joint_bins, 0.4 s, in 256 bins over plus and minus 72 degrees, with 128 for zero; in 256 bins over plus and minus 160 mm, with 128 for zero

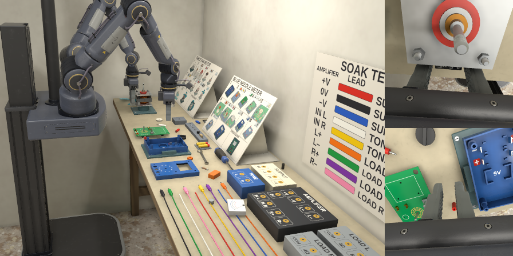R joints -4 40 6 110 -38 40 52, 434 -148 115, 0 0 -100, -21 -98 0, 16. L joints 22 31 -1 122 -45 26 18, 348 322 69, -2 0 -100, 0 -100 0, 43. Torso joints 575. Base. Camera 44 -1730 646, 28 90 -34, 96 -29 3

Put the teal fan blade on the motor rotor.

128 128 128 128 128 128 128 37 130 103 140 126 148 155 111 99 128 128 128 128
